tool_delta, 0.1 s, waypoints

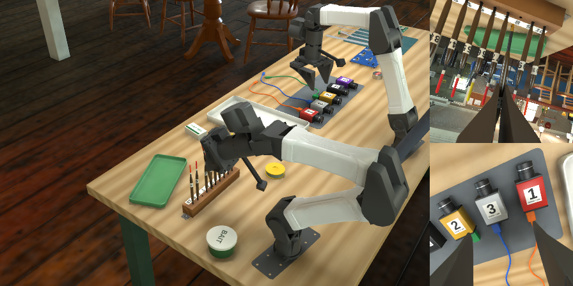R 369 721 1373, 2 100 -2, -76 0 -65, 75. L -18 695 868, -66 54 52, -56 10 -82, 7. Camera 839, -1 58 81, 100 1 0

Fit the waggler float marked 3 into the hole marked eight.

R500500500 L506501512501493510493
